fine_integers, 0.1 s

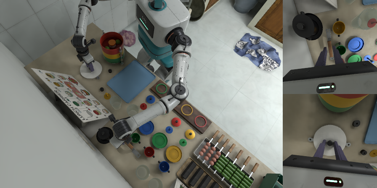R 530 -43 29, 0 0 -100, -20 98 0, 36. L 541 516 97, 0 0 -100, -95 -30 0, 26. Base. Camera 568 676 1045, -23 -34 -91, -88 48 4
53021,-4255,2913,3123,-31235,-5,3592,54059,51611,9706,25343,-18538,36,2577,0,0,0

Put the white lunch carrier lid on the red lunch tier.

53005,-4247,2404,3126,-31259,-17,3592,54045,51613,9719,25342,-18538,39,2577,-4,4,2
